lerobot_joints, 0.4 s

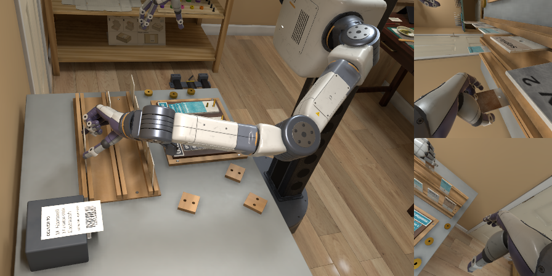R joints 93 41 -79 120 -118 92 -105, 520 -115 192, 0 0 -100, 100 0 0, 96, tips 15 -12 123, 21 106 124, 4 106 125, -13 107 122, -28 104 102. L joints 60 36 -45 59 95 -51 -110, 775 260 80, 77 -2 -64, 3 100 0, 42, tips 16 -7 125, 15 -86 125, 6 -43 74, -10 -40 66, -21 -40 59. Torso joints 637. Camera 799 936 731, -33 -67 -67, -94 29 17
{"right_j1.pos": 92.5, "right_j2.pos": 41.3, "right_j3.pos": -78.7, "right_j4.pos": 119.8, "right_j5.pos": -118.1, "right_j6.pos": 91.9, "right_j7.pos": -104.6, "right_grip.pos": 100, "right_thumb_x.pos": 14.9, "right_thumb_y.pos": -12.0, "right_thumb_z.pos": 123.1, "right_index_x.pos": 21.1, "right_index_y.pos": 105.6, "right_index_z.pos": 124.2, "right_middle_x.pos": 3.9, "right_middle_y.pos": 106.3, "right_middle_z.pos": 125.3, "right_ring_x.pos": -12.5, "right_ring_y.pos": 106.7, "right_ring_z.pos": 121.6, "right_little_x.pos": -28.1, "right_little_y.pos": 104.4, "right_little_z.pos": 102.2, "left_j1.pos": 60.3, "left_j2.pos": 36.0, "left_j3.pos": -45.4, "left_j4.pos": 59.0, "left_j5.pos": 95.3, "left_j6.pos": -51.3, "left_j7.pos": -110.2, "left_grip.pos": 44, "left_thumb_x.pos": 15.5, "left_thumb_y.pos": -7.4, "left_thumb_z.pos": 124.8, "left_index_x.pos": 14.9, "left_index_y.pos": -85.7, "left_index_z.pos": 125.5, "left_middle_x.pos": 6.3, "left_middle_y.pos": -43.5, "left_middle_z.pos": 74.2, "left_ring_x.pos": -9.6, "left_ring_y.pos": -40.5, "left_ring_z.pos": 66.1, "left_little_x.pos": -21.0, "left_little_y.pos": -39.5, "left_little_z.pos": 59.4, "t1.pos": 637.0}

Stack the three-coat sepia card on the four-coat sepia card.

{"right_j1.pos": 92.5, "right_j2.pos": 41.4, "right_j3.pos": -78.7, "right_j4.pos": 119.7, "right_j5.pos": -118.1, "right_j6.pos": 91.9, "right_j7.pos": -104.7, "right_grip.pos": 100, "right_thumb_x.pos": 14.9, "right_thumb_y.pos": -12.0, "right_thumb_z.pos": 123.1, "right_index_x.pos": 21.1, "right_index_y.pos": 105.6, "right_index_z.pos": 124.3, "right_middle_x.pos": 3.9, "right_middle_y.pos": 106.3, "right_middle_z.pos": 125.3, "right_ring_x.pos": -12.6, "right_ring_y.pos": 106.7, "right_ring_z.pos": 121.6, "right_little_x.pos": -28.1, "right_little_y.pos": 104.3, "right_little_z.pos": 102.2, "left_j1.pos": 60.3, "left_j2.pos": 35.8, "left_j3.pos": -45.4, "left_j4.pos": 58.6, "left_j5.pos": 95.3, "left_j6.pos": -51.3, "left_j7.pos": -110.4, "left_grip.pos": 39, "left_thumb_x.pos": 14.5, "left_thumb_y.pos": -10.4, "left_thumb_z.pos": 124.8, "left_index_x.pos": 14.8, "left_index_y.pos": -80.8, "left_index_z.pos": 125.5, "left_middle_x.pos": 6.3, "left_middle_y.pos": -43.5, "left_middle_z.pos": 73.4, "left_ring_x.pos": -9.7, "left_ring_y.pos": -40.5, "left_ring_z.pos": 65.8, "left_little_x.pos": -20.8, "left_little_y.pos": -39.5, "left_little_z.pos": 59.6, "t1.pos": 637.0}
